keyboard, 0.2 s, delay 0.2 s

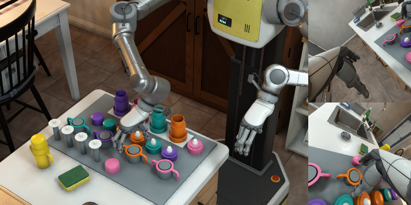R -113 1281 1345, 0 100 1, -90 0 -44, 94, tips 10 -4 134, 26 106 136, 6 106 136, -11 43 71. L 280 1184 1252, 0 100 0, 63 0 78, 104, tips 9 10 133, 25 -112 135, 7 -113 135, -11 -113 131. Base. Camera 1366, -2 63 78, 100 3 0

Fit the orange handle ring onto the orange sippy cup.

R> thumb 0 -1 0
